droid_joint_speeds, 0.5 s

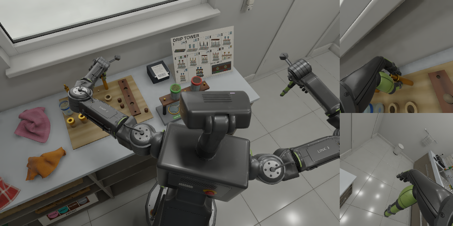R joints 112 61 -96 106 -113 104 -88, 489 -371 1135, -1 0 -100, 58 -82 -1, 96, tips 15 -12 123, 21 106 124, 4 106 125, -13 107 122, -28 104 102. L joints 90 73 -110 69 62 -51 67, 502 640 922, 0 0 -100, -58 -82 0, 14, tips 15 -28 125, 24 -58 125, 6 -57 126, -9 -40 60, -21 -40 54. Torso joints 456. Base. Camera -262 68 1941, 51 10 -85, 23 -97 3

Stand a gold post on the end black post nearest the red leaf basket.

[0.00, 0.00, 0.00, 0.00, 0.00, 0.00, 0.00, 0.00, 0.000, 0.000, 0.000, 0.000, 0.000, 0.000, 0.000, 0.000, 0.000, 0.000, 0.000, 0.000, 0.000, 0.000, 0.000, 0.15, 0.07, 0.09, 0.28, -0.08, -0.27, 0.02, 1.00, 0.000, 0.000, 0.000, 0.000, 0.000, 0.000, 0.000, 0.000, 0.000, -0.002, -0.003, -0.004, -0.001, -0.002, -0.003, 0.000, 0.000, 0.000, 0.000]
